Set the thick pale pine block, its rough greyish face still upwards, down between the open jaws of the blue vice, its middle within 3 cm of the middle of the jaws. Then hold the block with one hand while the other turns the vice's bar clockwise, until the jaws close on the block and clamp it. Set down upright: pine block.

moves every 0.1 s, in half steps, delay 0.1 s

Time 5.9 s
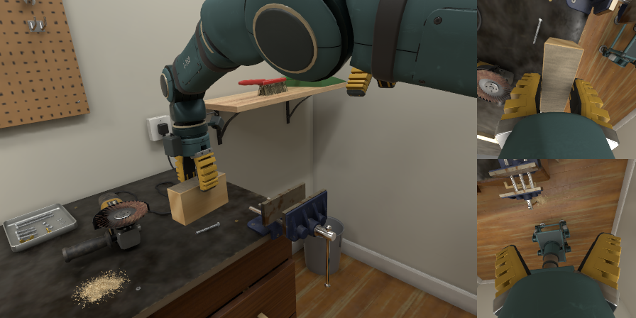C519 R568522402500600500575500566087e638440369 L475558390500600500573500432042e519492319

R498524490498498510460 L512496503
R495548482496496520460 L525496507500502500500
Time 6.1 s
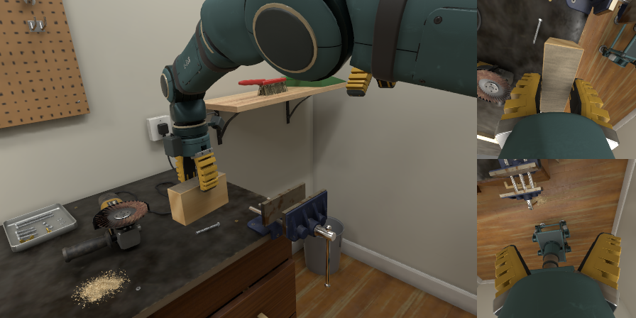C519 R568522402500600500575500566087e638440369 L475558389500600500573500432042e519491319

R491570475496496531460 L540496513
R490582472496496535460 L550494515500502500500
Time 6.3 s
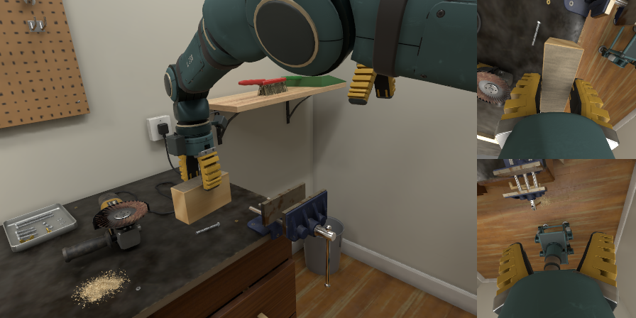C519 R567527400493600498574506567070e639441369 L478558390500600500573500431042e519490319

R489590469497500538460 L556494516501504498500
R488592471500504539460 L556494516
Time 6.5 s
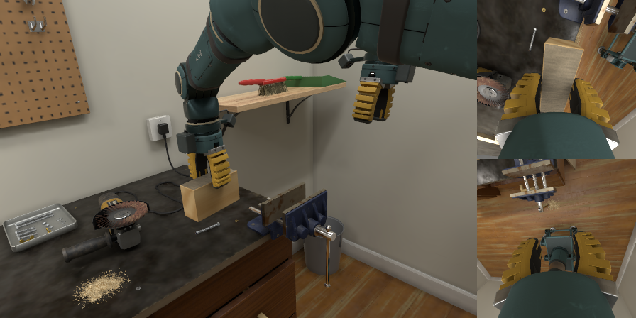C519 R566535397481598497572516568049e640442371 L483557392500600500572500431042e521487319

R488592473503508538460 L554494517500502500500
R488598471508510536467 L557496518500504500500
